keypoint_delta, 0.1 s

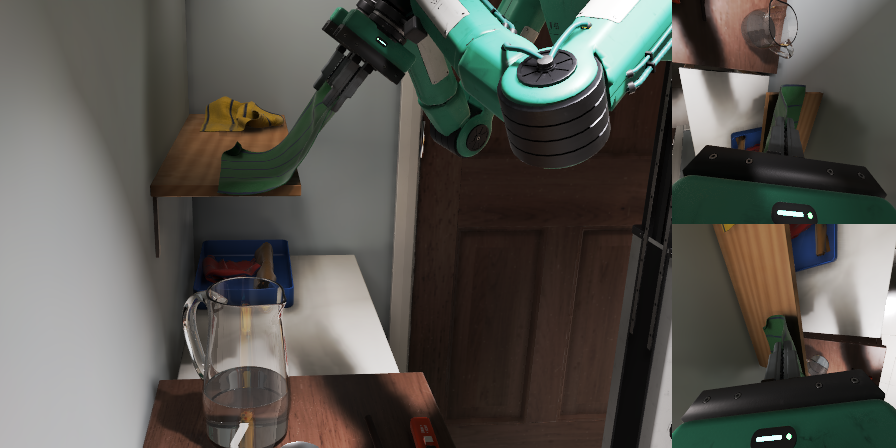R -20 145 1267, -59 81 -6, 80 59 8, 2. L 0 145 1071, -59 81 -6, -80 -59 -8, 2. Base. Camera 618, 1 30 96, 100 -2 0

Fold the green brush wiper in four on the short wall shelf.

R500498500496498500503503501 L500498500496497499503503500 B500500500
